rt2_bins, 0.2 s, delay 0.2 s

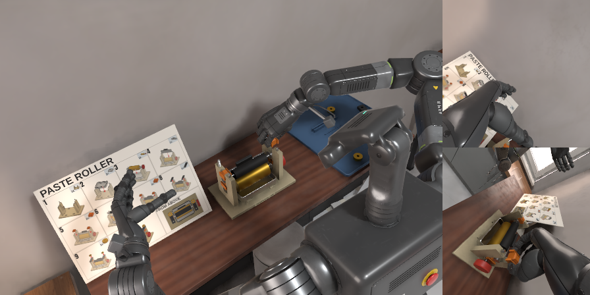R 479 -52 161, 40 0 -92, -4 100 -2, 22, tips 15 28 124, 21 65 126, 4 65 125, -12 58 122, -28 60 109. L 355 366 361, 47 -88 6, -88 -47 -3, 96, tips 15 12 123, 21 -106 124, 4 -106 125, -13 -107 122, -28 -104 102. Base. Camera -253 456 1002, 66 -30 -69, -51 -85 -11

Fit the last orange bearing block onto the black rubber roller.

0 128 127 116 127 127 129 235 128 128 128 128 128 128 128 128 128 128 128 128 128 128 128 128 128 128 128 128 128 0 128 128 128 128 128 128 128 128 128 128 128 128 128 128 128 128 128 128
